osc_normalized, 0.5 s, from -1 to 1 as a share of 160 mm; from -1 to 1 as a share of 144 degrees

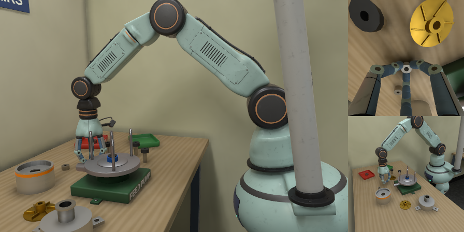R 530 22 17, 0 0 -100, -50 87 0, 17, tips 0 -15 146, 15 8 146, -14 9 146. Base. Camera 26 799 356, 25 -95 -20, -97 -26 0

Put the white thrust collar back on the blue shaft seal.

[-0.055, 0.048, 0.364, 0.000, 0.000, 0.000, 0.97, 0.000, 0.000, 0.000, 0.000, 0.000, 0.000, 0.000, 0.000, 0.000, 0.000, 0.000, 0.000]
